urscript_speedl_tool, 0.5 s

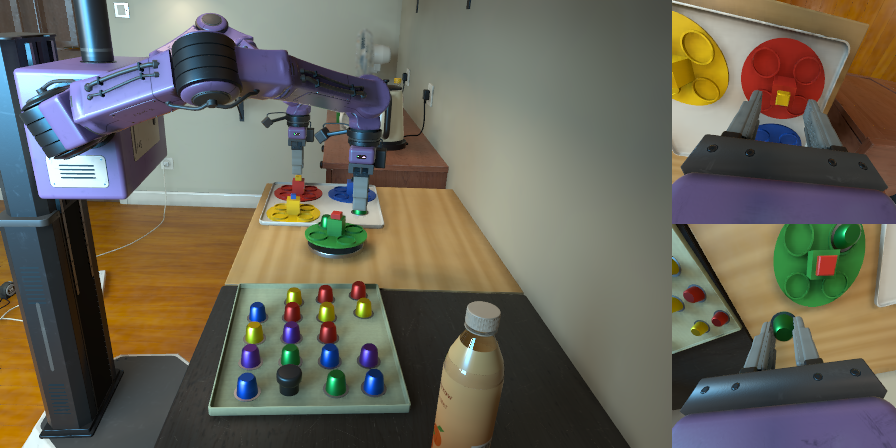R 63 350 965, 0 100 -1, 12 1 99, 26. L -97 403 1393, 0 100 0, 0 0 100, 56. Base. Camera 490, 1 38 92, 100 -3 0

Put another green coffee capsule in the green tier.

speedl(in_tool([0.016, 0.123, 0.072, 0.00, 0.00, -0.27]), a=5) # right
rq_move(189) # right
speedl(in_tool([0.000, 0.000, 0.000, 0.00, 0.00, 0.00]), a=5) # left
rq_move(104) # left
set_base([0.000, 0.000, 0.000])
